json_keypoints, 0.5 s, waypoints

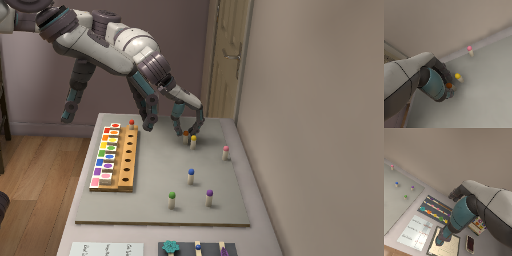R 616 -560 389, 0 0 -100, 100 0 0, 119, tips 21 -14 152, 30 130 154, 6 130 155. L 817 43 64, 0 1 -100, -97 -26 0, 24, tips 22 -36 153, 33 -80 155, 9 -81 155. Base. Camera 691 -1271 722, 10 89 -44, 99 -7 8
{"right": {"points": [616.0, -559.7, 508.6, 546.9, -559.8, 388.4, 685.9, -559.6, 388.9], "thumb": [21.3, -13.6, 151.9], "index": [29.9, 129.6, 153.6], "middle": [5.7, 130.3, 154.5]}, "left": {"points": [817.1, 42.3, 184.2, 795.6, 37.3, 64.2, 838.6, 48.7, 64.3], "thumb": [21.6, -35.7, 153.3], "index": [33.5, -80.1, 154.8], "middle": [8.9, -80.9, 154.7]}, "base": [0.0, 0.0, 0.000]}

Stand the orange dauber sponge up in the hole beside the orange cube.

{"right": {"points": [615.9, -559.7, 508.7, 546.8, -559.9, 388.5, 685.8, -559.6, 389.0], "thumb": [21.2, -13.5, 151.9]}, "left": {"points": [817.0, 42.7, 170.2, 795.7, 37.7, 50.1, 838.5, 49.0, 50.2], "thumb": [21.7, -35.1, 153.0], "index": [33.5, -80.5, 154.8], "middle": [8.9, -80.9, 154.8]}}
